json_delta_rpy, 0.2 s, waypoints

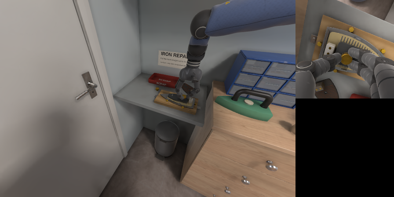R 689 -45 926, -1 0 -100, -13 99 0, 12, tips 0 -18 176, 15 16 177, -15 18 178. Base. Camera 138 20 1302, 75 23 -62, 28 -96 0

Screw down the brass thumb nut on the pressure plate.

{"arm": {"position": {"x": 0.1, "y": 2.2, "z": -0.1}, "rotation": {"roll": 0.3, "pitch": -0.4, "yaw": -23.5}, "grip": 0.00, "thumb": {"thumb_x": 0.0, "thumb_y": 18.0, "thumb_z": -7.8}, "index": {"index_x": 0.0, "index_y": -12.5, "index_z": -4.9}, "middle": {"middle_x": 0.0, "middle_y": -16.5, "middle_z": -6.6}}}
